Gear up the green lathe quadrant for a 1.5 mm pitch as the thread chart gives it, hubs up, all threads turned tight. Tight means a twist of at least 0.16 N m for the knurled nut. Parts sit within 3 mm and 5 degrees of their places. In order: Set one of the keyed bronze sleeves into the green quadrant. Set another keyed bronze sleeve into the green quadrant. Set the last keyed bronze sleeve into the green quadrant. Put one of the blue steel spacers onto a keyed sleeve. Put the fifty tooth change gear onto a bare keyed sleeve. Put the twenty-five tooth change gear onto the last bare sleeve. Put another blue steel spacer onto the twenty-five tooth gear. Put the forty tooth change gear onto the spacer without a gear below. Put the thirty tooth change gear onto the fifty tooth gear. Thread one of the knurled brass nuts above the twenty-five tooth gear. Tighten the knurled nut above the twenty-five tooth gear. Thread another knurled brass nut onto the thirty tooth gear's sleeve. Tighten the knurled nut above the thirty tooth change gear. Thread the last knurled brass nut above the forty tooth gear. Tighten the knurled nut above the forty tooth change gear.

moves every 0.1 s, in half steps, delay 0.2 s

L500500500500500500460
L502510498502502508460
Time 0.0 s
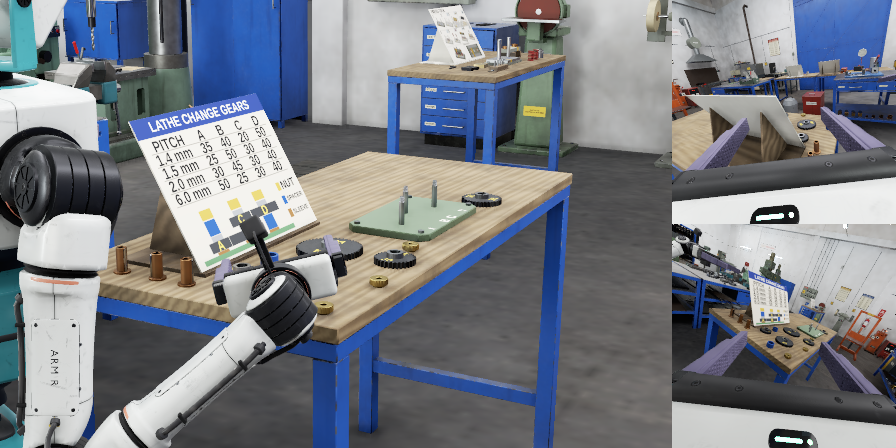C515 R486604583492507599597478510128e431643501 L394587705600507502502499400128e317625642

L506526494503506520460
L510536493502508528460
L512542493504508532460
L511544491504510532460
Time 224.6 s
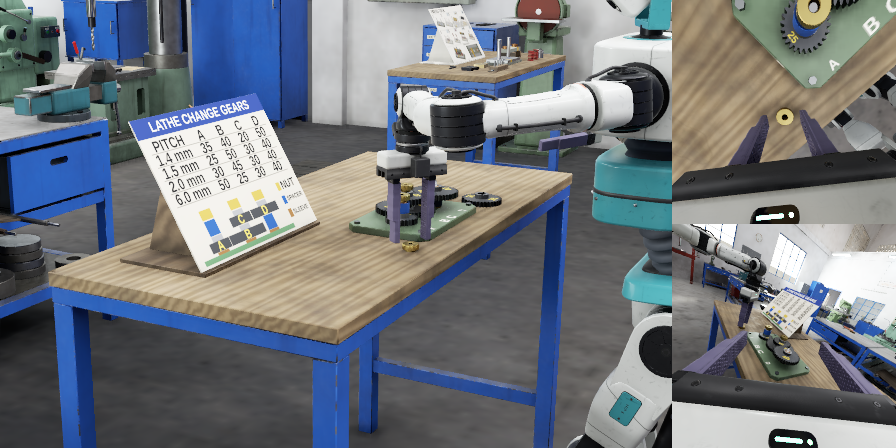C515 R604604817411507455455478587128e701643798 L539644736500600500591500541056e553573662

hold
hold
L500498500500500500460
L500500500500500500460
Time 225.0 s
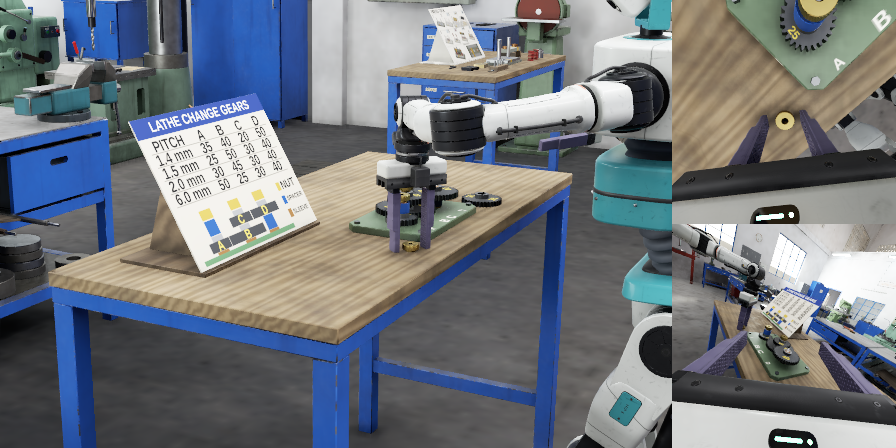C515 R604604817411507455455478587128e701643798 L539647736500600500591500541056e553574662

L500500500500500500460
hold
L500500500500500500460
L500500500500500500469
L500496500
L500482500
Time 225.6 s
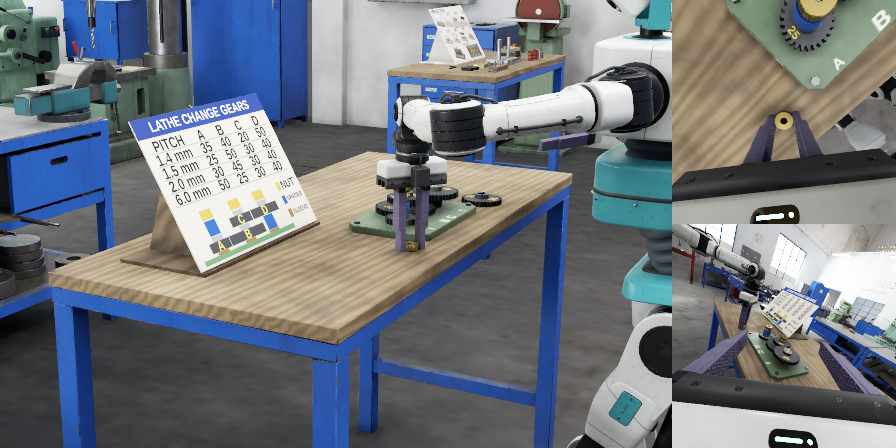C515 R604604817411507455455478587128e701643798 L539647736500600500591500541031e553574662

L500462500
L500442500
L500430500
L500438500
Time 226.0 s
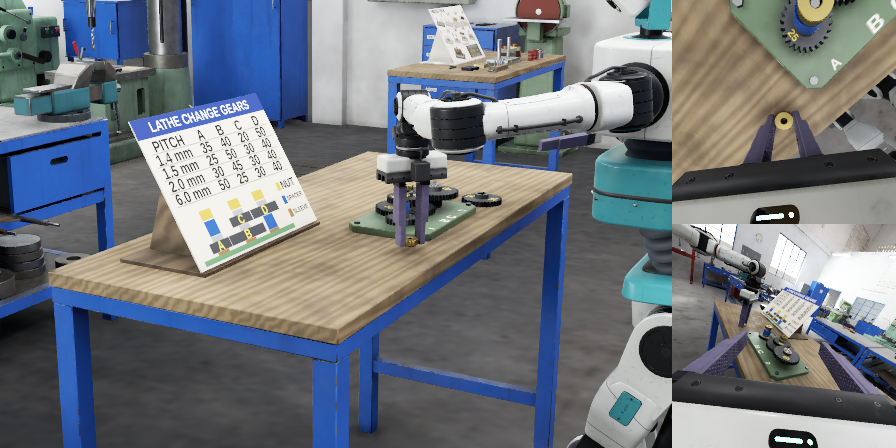C515 R604604817411507455455478587128e701643798 L539642736500600500591500541031e553572661

L500456500e498478504
L500478500e498484504
hold
hold
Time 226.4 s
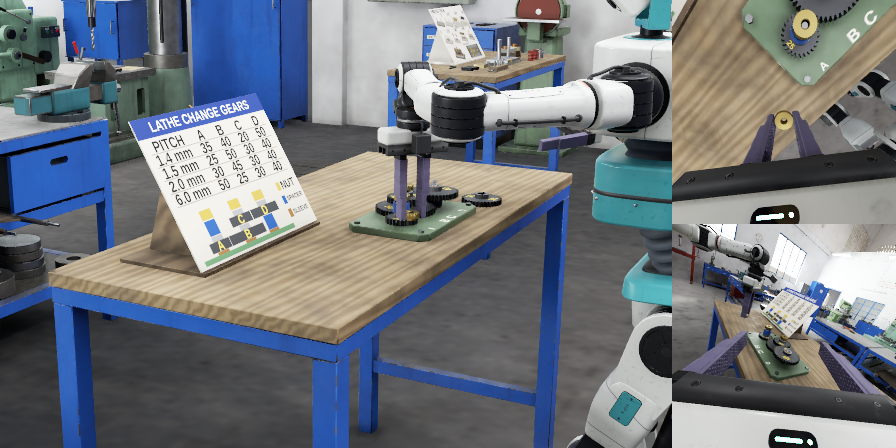C515 R604604817411507455455478587128e701643798 L539630736500600500591500541031e552567662

hold
L505498518500494500500
L512496539500486500500
L520492563500480500500
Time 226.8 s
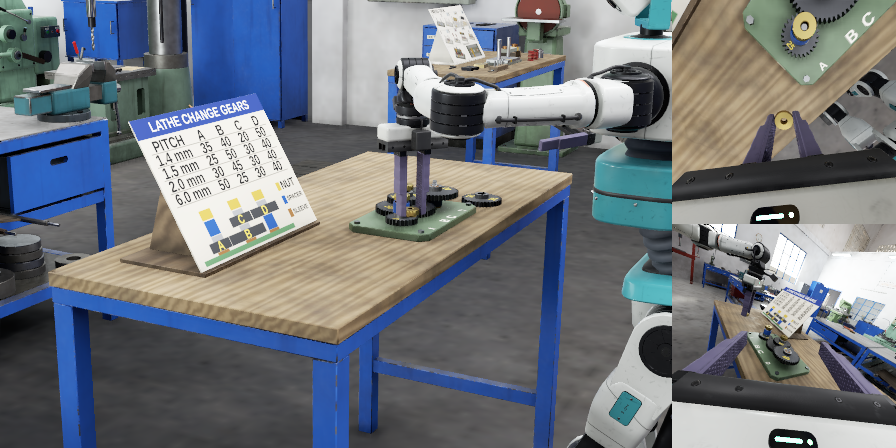C515 R604604817411507455455478587128e701643798 L540630737500600500590500543031e552567663

L527490582500474500500
L530490592500468502500
L532490596502466502500
L532490596502468500500
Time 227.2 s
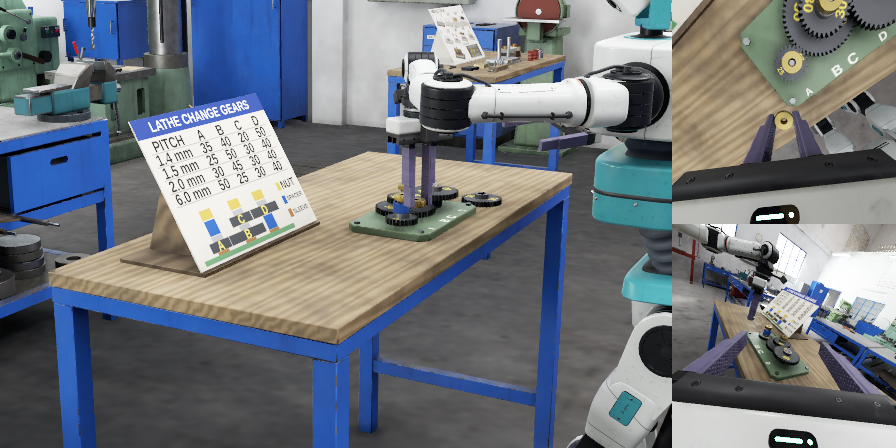C515 R604604817411507455455478587128e701643798 L545628754500600499580500559031e548566679

L532488596502468500500
L532488596500468500500
L532490596500466500500
L532490596502466500500
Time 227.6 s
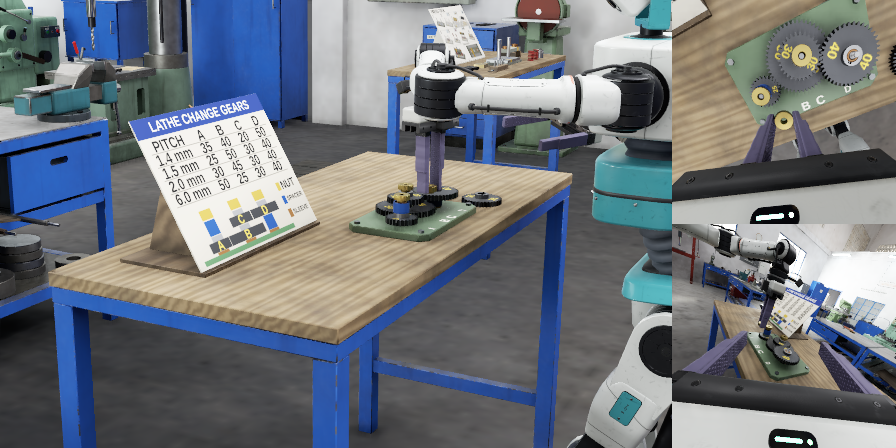C515 R604604817411507455455478587128e701643798 L552625775500600499563500578031e549565701

L532490596502468502500
L530490592502470502500
L529490584502472502500
L520492565502478500500
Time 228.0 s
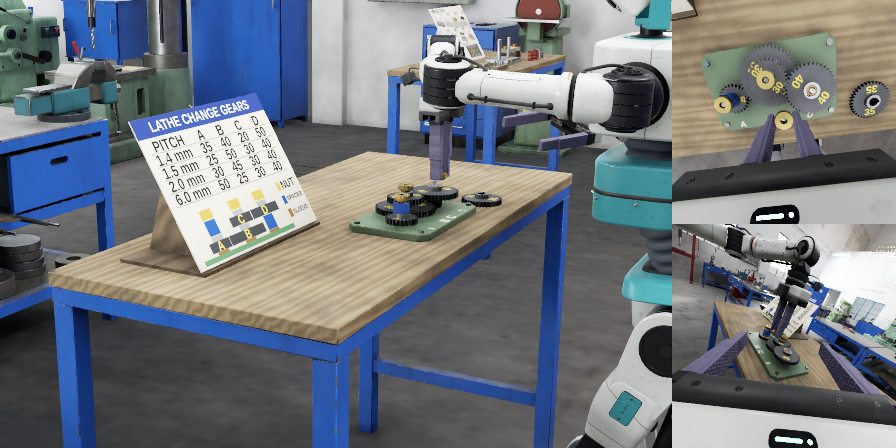C515 R604604817411507455455478587128e701643798 L559623796500600499542501591031e555563722

L513496543502486500500
L505498520
L502498506502498502500
hold
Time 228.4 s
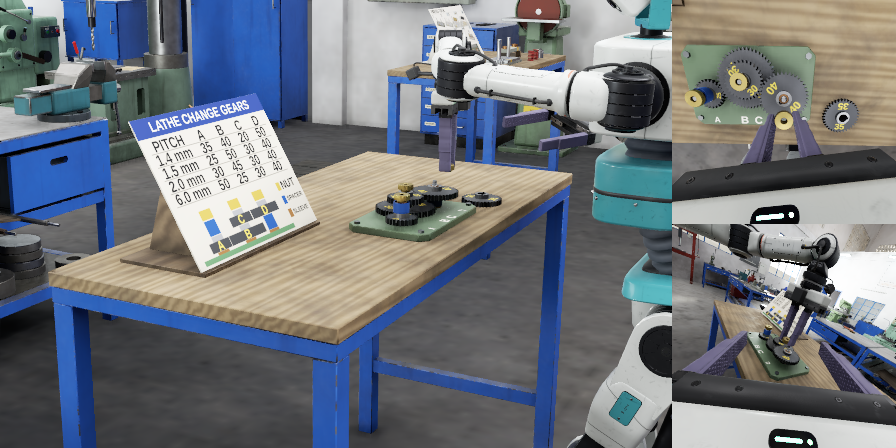C515 R604604817411507455455478587128e701643798 L563622806500600500531500595031e561562731

L498500500500500500500
L498500500
hold
L498500500
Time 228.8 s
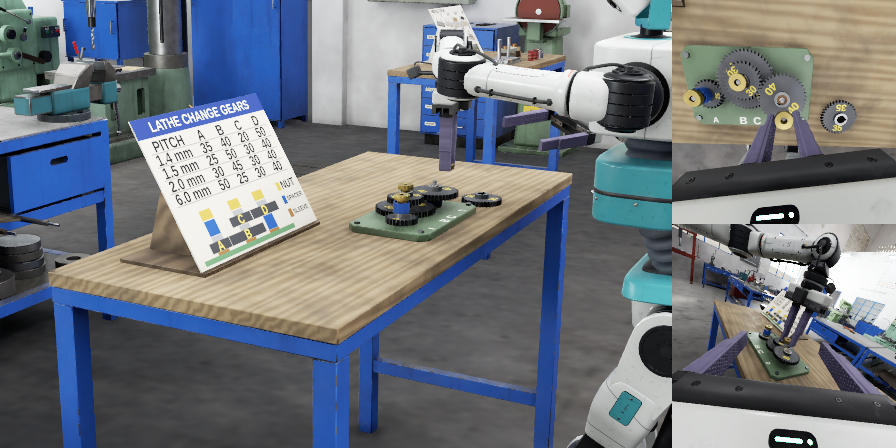C515 R604604817411507455455478587128e701643798 L563622806500600500530500595031e561562731

L486504503
L473510508
L471516510
L477520509
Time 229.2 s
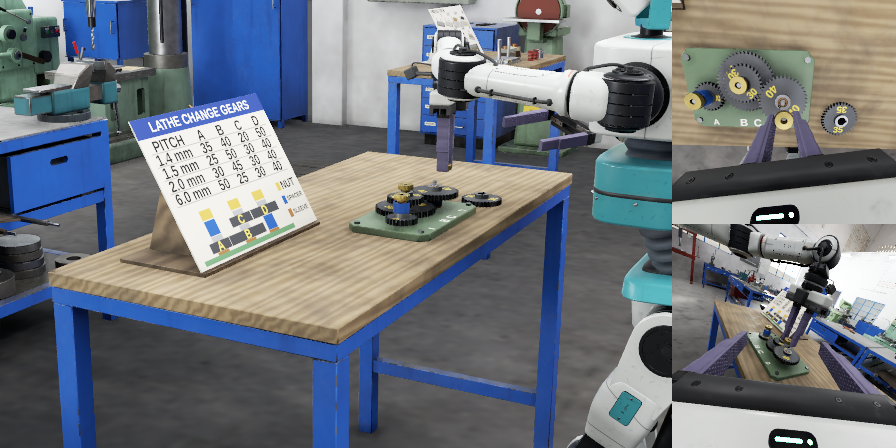C515 R604604817411507455455478587128e701643798 L560623807500600500531500595031e561563732

L488522505500500500500
L496522502
L500518500
L500512498
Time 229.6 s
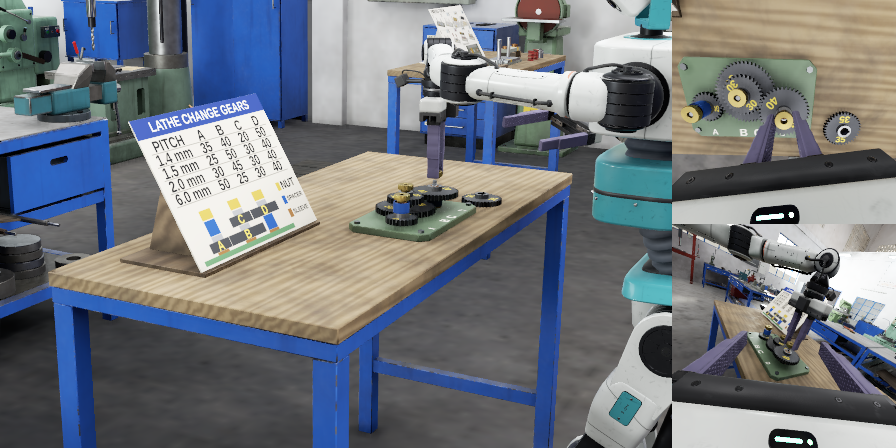C515 R604604817411507455455478587128e701643798 L557628808500600500531500595031e562565734

L500506500
hold
hold
L498502498500512500500
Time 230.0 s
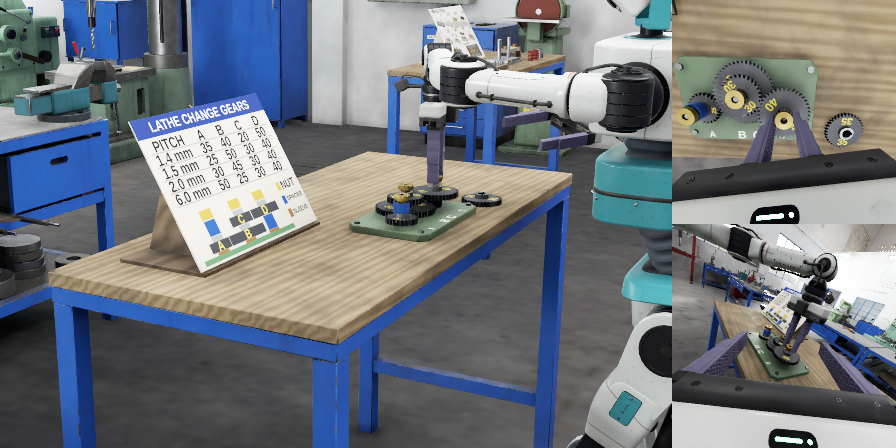C515 R604604817411507455455478587128e701643798 L557629808500600500531500595031e562566733

L498500498500532500500
L496500498500562500500
L496500498500590500500
L496500500500602500500
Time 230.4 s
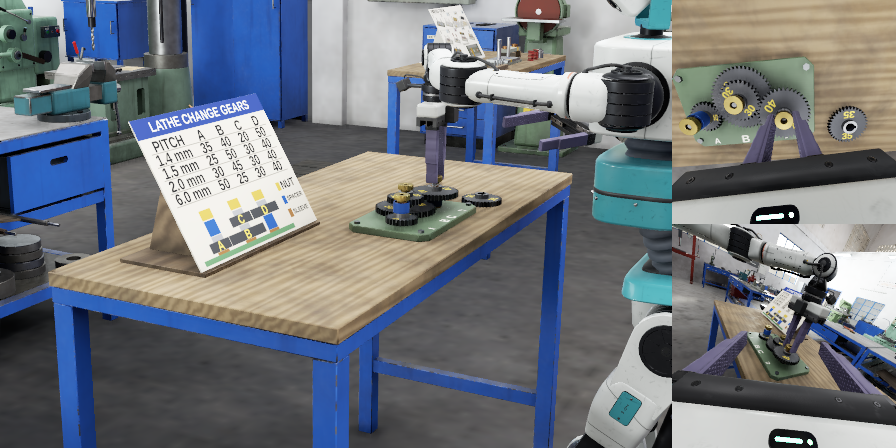C515 R604604817411507455455478587128e701643798 L557629808500600500554500584031e562566733

L498500500500604500500
L498500498500604500500
L498500498500604500500
L498500498500604500500
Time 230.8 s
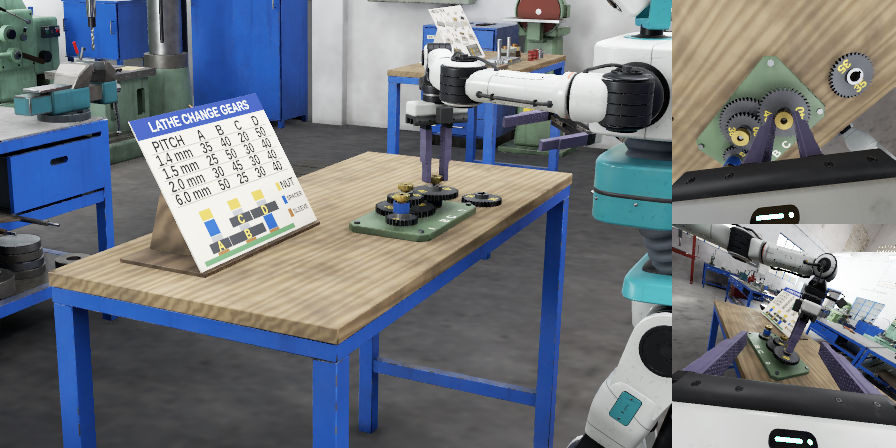C515 R604604817411507455455478587128e701643798 L557629808500600500598500522031e562565733

L498500498500602500500
L498500500500602500500
L498500498500604500500
L498500498500604500500
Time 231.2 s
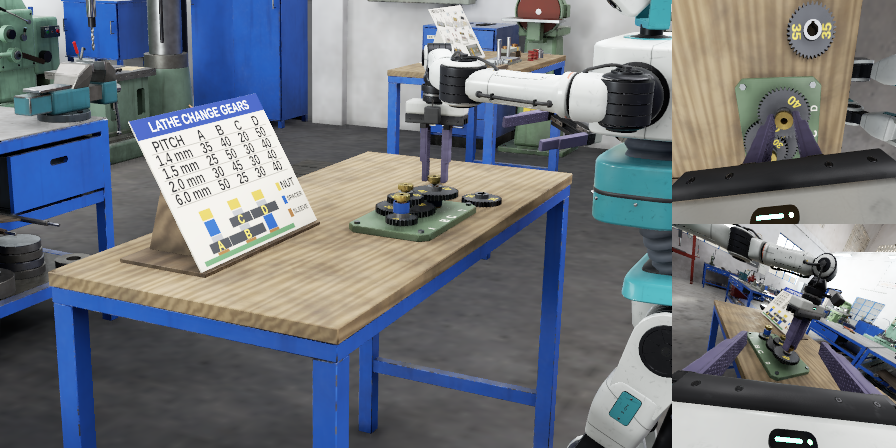C515 R604604817411507455455478587128e701643798 L557629808500600500585500447031e562565733

L498500498500604500500
L498500498500604500500
L498500498500604500500
L498500498500604500500
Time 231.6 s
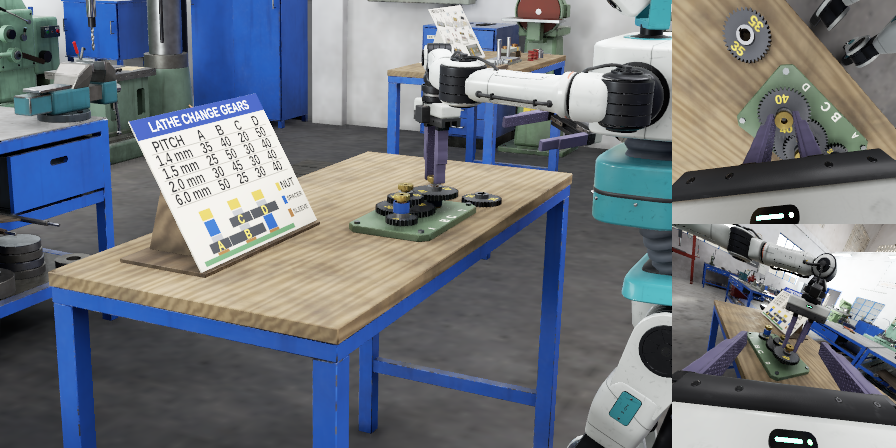C515 R604604817411507455455478587128e701643798 L557630808500600500522500402031e562565733

L498500498500604500500
L498500498500604500500
L498500498500604500500
L498500498500604500500
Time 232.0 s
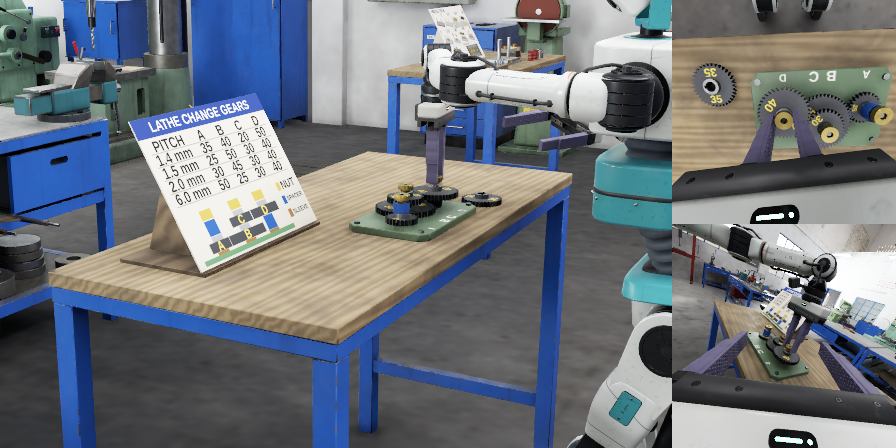C515 R604604817411507455455478587128e701643798 L557630808500600500446500416031e562565733

L498502498500596500510
L498502498500562500508
L498502498500524500500
hold
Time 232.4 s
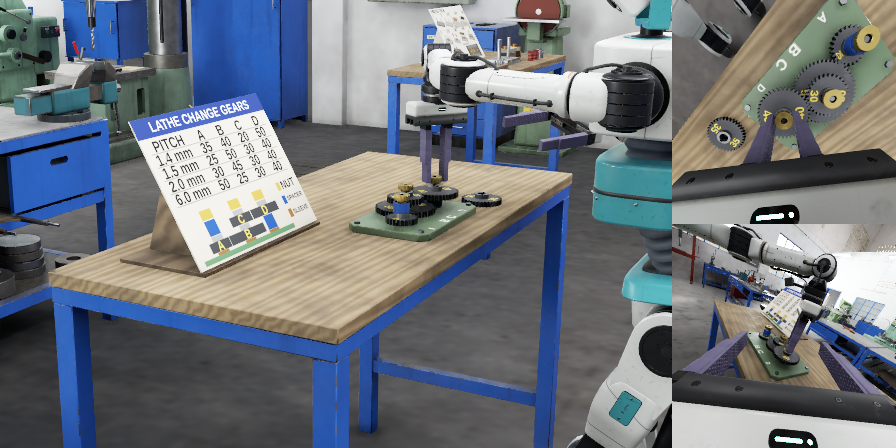C515 R604604817411507455455478587128e701643798 L557630808500600500405500468031e562565733

hold
L500500500
hold
hold
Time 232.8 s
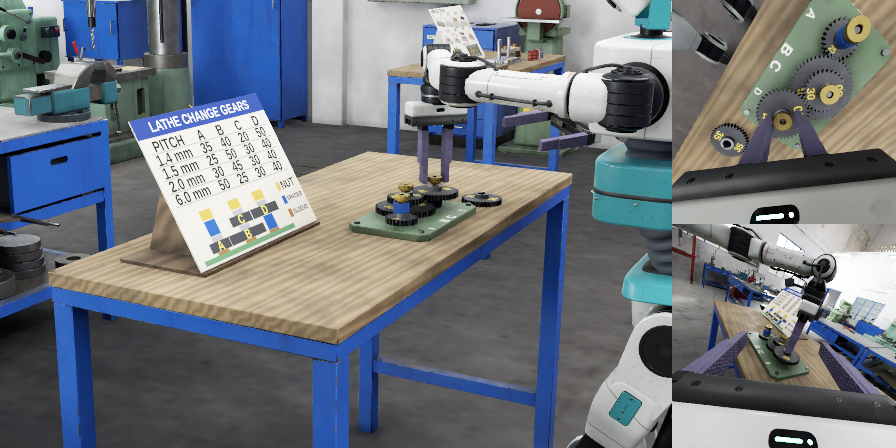C515 R604604817411507455455478587128e701643798 L556630808500600500405500469039e562565733

hold
L500500500500458500500
L500500500500414500500
L500500500500398500500
L500500500500396500500
L500500500500396500500
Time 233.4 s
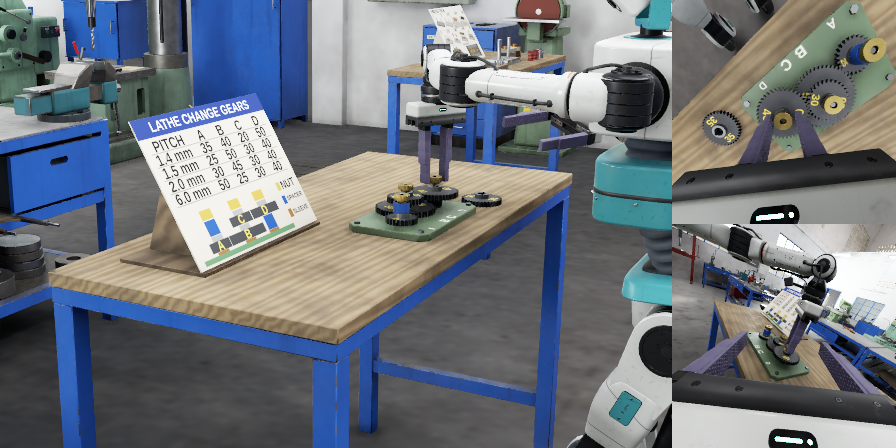C515 R604604817411507455455478587128e701643798 L556630808500600500426500433039e562565733

L500500500500398500500
L500500500500398500500
L500500500500398500500
L500500500500396500500
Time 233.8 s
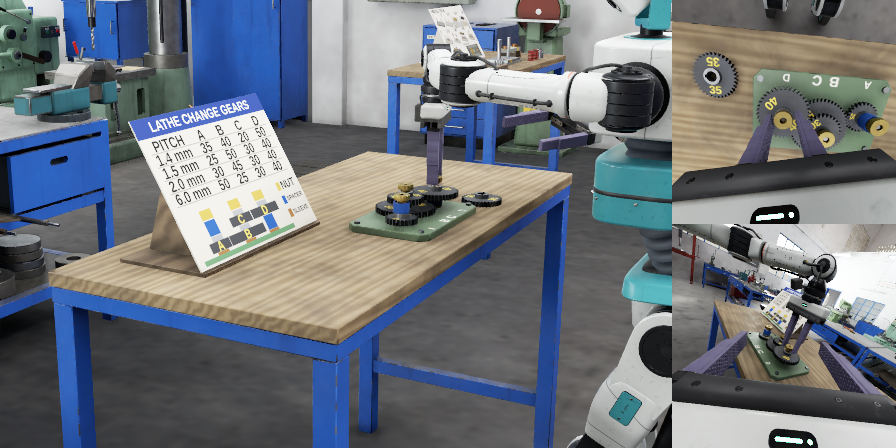C515 R604604817411507455455478587128e701643798 L556630808500600500495500400039e562565733

L500500500500396500500
L500500500500398500500
L500500500500398500500
L500500500500398500500
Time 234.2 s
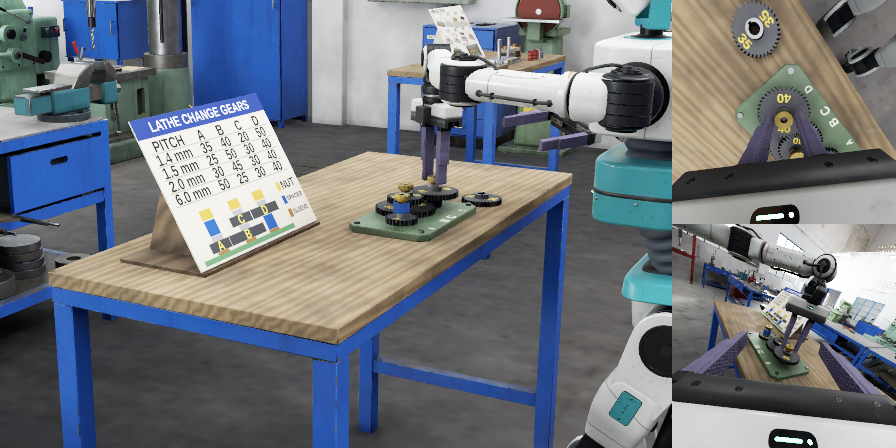C515 R604604817411507455455478587128e701643798 L556630808500600500567500426039e562565733

L500500500500396500500
L500500500500396500500
L500500500500398500500
L500500500500398500500
